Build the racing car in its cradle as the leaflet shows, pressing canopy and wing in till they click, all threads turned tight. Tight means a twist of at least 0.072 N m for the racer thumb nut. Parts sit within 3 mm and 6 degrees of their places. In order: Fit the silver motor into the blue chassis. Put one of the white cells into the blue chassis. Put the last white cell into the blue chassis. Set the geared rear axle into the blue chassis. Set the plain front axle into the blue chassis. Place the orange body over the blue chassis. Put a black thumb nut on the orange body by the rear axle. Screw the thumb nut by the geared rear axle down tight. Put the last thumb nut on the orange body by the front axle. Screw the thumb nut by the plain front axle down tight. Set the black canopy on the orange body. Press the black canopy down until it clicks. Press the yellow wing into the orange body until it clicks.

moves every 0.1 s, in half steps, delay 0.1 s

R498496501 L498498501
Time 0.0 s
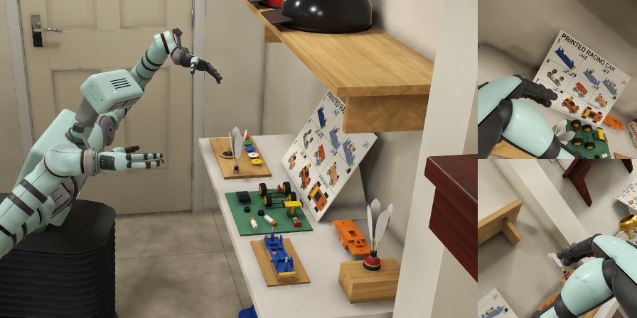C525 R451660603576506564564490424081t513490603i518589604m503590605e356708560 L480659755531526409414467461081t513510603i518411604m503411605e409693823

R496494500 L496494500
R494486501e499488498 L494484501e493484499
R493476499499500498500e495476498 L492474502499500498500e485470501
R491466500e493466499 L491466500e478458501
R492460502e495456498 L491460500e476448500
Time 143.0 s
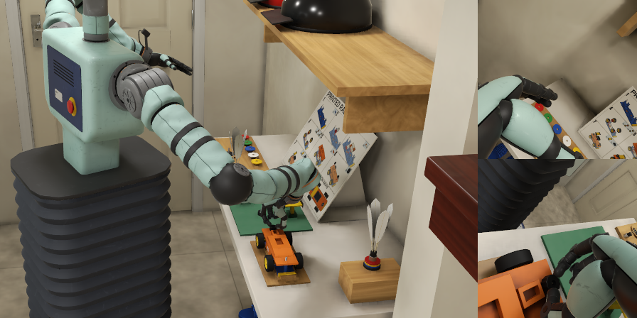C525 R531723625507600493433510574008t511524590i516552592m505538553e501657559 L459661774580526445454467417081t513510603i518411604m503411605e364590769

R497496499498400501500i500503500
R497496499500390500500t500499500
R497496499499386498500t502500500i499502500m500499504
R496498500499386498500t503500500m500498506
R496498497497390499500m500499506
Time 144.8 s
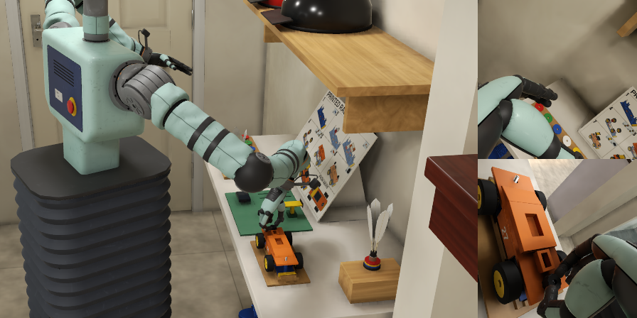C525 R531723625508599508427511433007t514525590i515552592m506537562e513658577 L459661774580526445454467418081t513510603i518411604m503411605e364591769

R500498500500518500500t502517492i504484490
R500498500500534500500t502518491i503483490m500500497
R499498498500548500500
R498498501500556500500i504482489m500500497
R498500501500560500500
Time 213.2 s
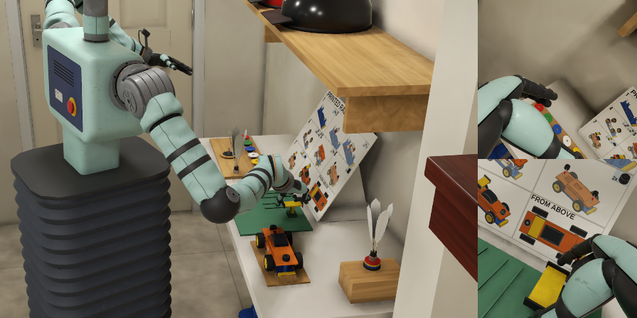C525 R548724664492591542598500519050t512497605i512581605m505537562e495678574 L459661774580526445454467418081t513510603i518411604m503411605e364591769

hold
hold
R498498496
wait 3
Rt500504500i500496500
hold
Rt500504500i500496500
Rt500504500i500496500
Rt500504500i500496500
Rt500504500i500496500
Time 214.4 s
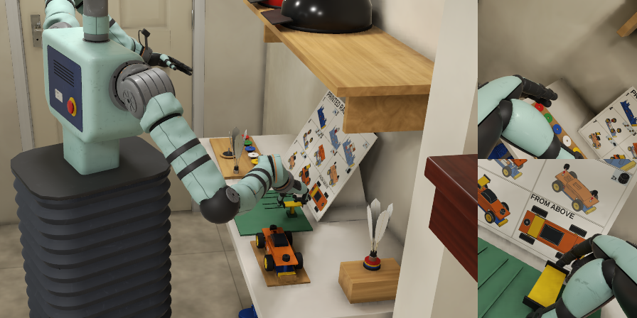C525 R548724664492591542598500519042t512501605i512576606m505537562e495678574 L459661774580526445454467418081t513510603i518411604m503411605e364591769

Rt500503500i500496500
Rt500503500i500496500
Rt500503500i500496500
Rt501505500i501495500
Rt501517499i501482498m500500498
Rt502529495i503471494m500500497
R498488496t502532494i503468493
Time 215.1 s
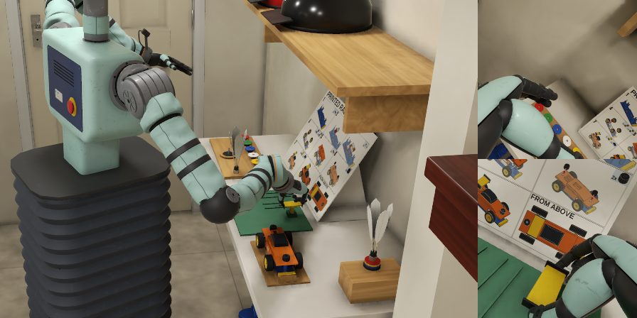C525 R548724664492591542598500519035t513506605i513570605m505537562e495678574 L459661774580526445454467418081t513510603i518411604m503411605e364591769

R496472491t503534492i504467491m500500497e507486486
R491460476t502534492e503476470
R484456452m500500497e494468450
R477456431500502500500i502466490e484458433
R471460419
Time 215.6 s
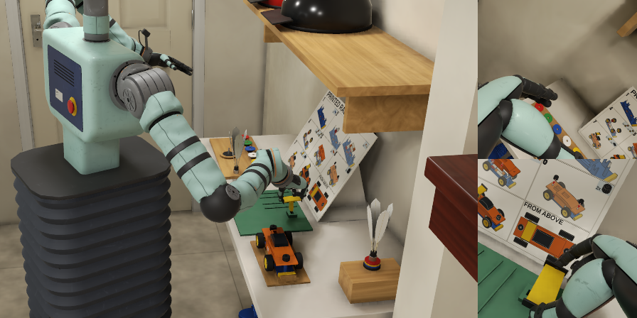C525 R546717658492591541598500519033t512508605i515570606m505537557e495673567 L460661774580526445454466418081t513510603i518411604m503411605e364590769

R471464414t505533492m500500498
R472468412500500500500
R471468410
R469470411500502500500m500501498
R471474419
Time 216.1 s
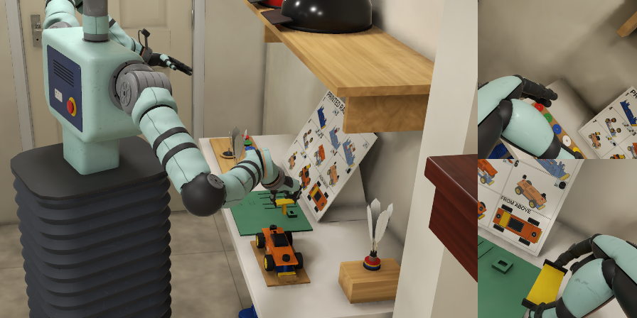C525 R538708635493591542598500518033t512508605i516570606m505537554e486656546 L460661774580526445454467418081t513510603i518411604m503411605e364590769

R476484430
R482496447
R489508468
R494512483t505533492
R499508494
